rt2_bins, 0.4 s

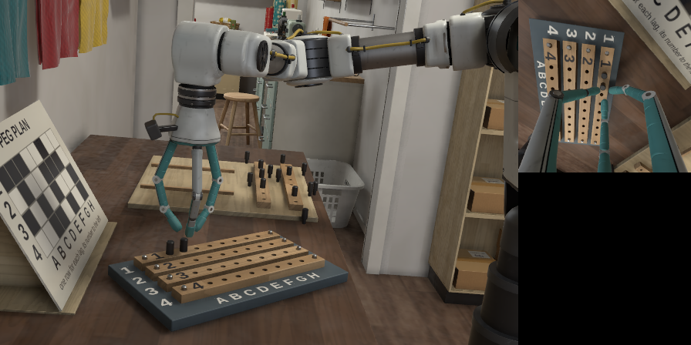R 589 50 75, 0 0 -100, 30 -96 0, 21, tips 0 -17 200, 14 8 200, -15 8 200. Base. Camera 471 1026 453, 1 -96 -27, -100 -3 9

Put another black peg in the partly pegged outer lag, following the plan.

0 96 66 130 128 128 128 225 128 128 128 128 128 128 128 128 128 128 128 128
